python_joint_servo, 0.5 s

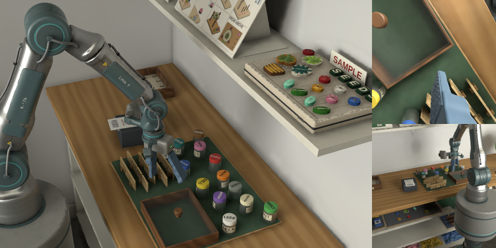R joints 44 18 124 0 38 -44, 336 -297 140, 0 0 -100, 0 100 0, 90. Torso joints 180. Base. Camera -782 -991 1201, 74 39 -56, 47 -88 1
arm.servo_j([0.766, 0.315, 2.160, 0.000, 0.667, -0.767])
arm.gripper.move(0.090)
torso.move(0.180)
base.move(0.000, 0.000, 0.000)

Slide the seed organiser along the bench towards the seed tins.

arm.servo_j([0.771, 0.312, 2.163, 0.003, 0.665, -0.773])
base.move(0.031, 0.014, 0.000)
